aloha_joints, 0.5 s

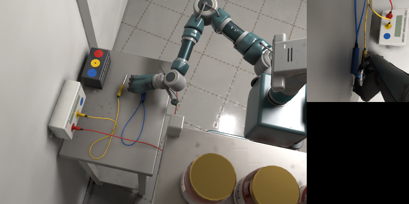R joints 91 39 -105 120 -157 79 -143, 570 -88 3, 51 -55 -66, 74 67 1, 1, tips 17 34 106, 20 58 107, 7 44 70, -9 40 63, -21 39 56. Torso joints 600. Base. Camera 392 529 1211, 6 -41 -91, -98 -22 3
[1.584, 0.673, -1.840, 2.099, -2.742, 1.377, -2.492, 0.02, 0.017, 0.034, 0.106, 0.020, 0.058, 0.107, 0.007, 0.044, 0.070, -0.009, 0.040, 0.063, -0.021, 0.039, 0.056, 0.600, 0.000, 0.000, 0.000]

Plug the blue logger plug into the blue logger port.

[1.590, 0.675, -1.838, 2.103, -2.732, 1.380, -2.497, 0.00, 0.020, 0.051, 0.096, 0.022, 0.043, 0.098, 0.007, 0.044, 0.065, -0.010, 0.040, 0.057, -0.021, 0.040, 0.052, 0.599, 0.000, 0.000, 0.000]
